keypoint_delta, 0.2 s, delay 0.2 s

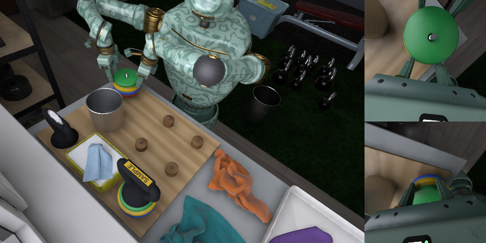R -205 679 775, 14 99 -2, 14 0 99, 52. L -89 682 760, -27 96 4, 13 -1 99, 52. Base. Camera 782, 11 77 62, 99 -15 0

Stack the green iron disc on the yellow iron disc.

R502503499505499505504499496 L497503501496499497497499506 B500500500
